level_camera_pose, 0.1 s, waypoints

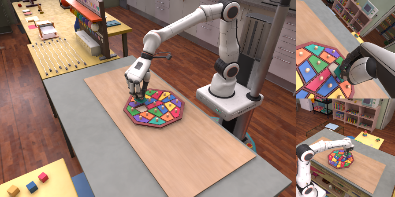R -47 706 970, 1 100 1, -64 2 -77, 2, tips 22 54 177, 34 76 178, 9 77 178, -14 58 87, -31 57 78. Base. Camera 797, -1 60 80, 100 1 0
R488677492501600501436502423002t500500500i500500500m500500500r500500500l500500500 B500500500

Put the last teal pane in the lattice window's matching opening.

R489679486500600500433500426000t500504499i499498499m500497499
